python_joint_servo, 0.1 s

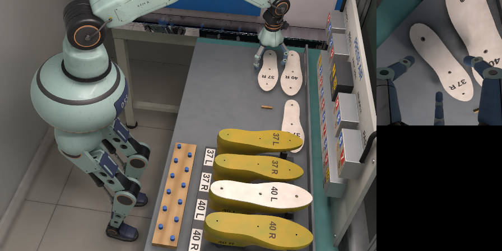R joints -28 61 57 -4 56 95, 570 311 52, 0 0 -100, 41 -91 0, 108, tips 0 -62 147, 54 31 146, -53 31 147. Torso joints 287. Base. Camera 484 -1076 1137, -11 67 -74, 99 17 0
arm.servo_j([-0.482, 1.063, 0.989, -0.067, 0.978, 1.663])
arm.gripper.move(0.108)
arm.move_thumb(0.000, -0.062, 0.147)
arm.move_index(0.054, 0.031, 0.146)
arm.move_middle(-0.053, 0.031, 0.147)
torso.move(0.287)
base.move(0.000, 0.000, 0.000)

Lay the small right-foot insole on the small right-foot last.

arm.servo_j([-0.481, 1.093, 0.981, -0.068, 0.955, 1.665])
arm.move_middle(-0.053, 0.032, 0.146)
